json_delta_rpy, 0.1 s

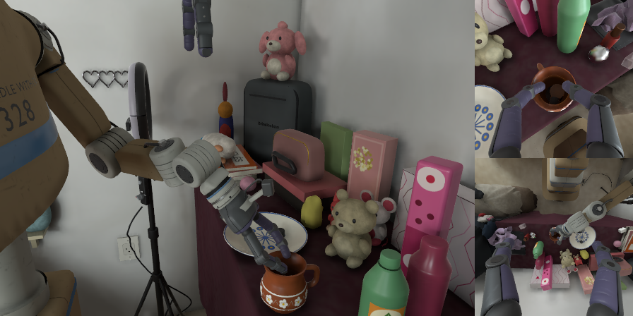R 336 -86 482, 0 0 -100, 0 100 0, 126, tips 0 -74 146, 0 74 147. L 482 -67 102, 59 -34 -73, -50 -87 0, 28, tips 0 22 146, 0 -22 147. Camera 267 -577 496, 23 91 -34, 97 -25 0

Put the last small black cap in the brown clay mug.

{"left": {"grip": 0.23, "thumb": {"thumb_x": 0.0, "thumb_y": 1.6, "thumb_z": 0.1}}}
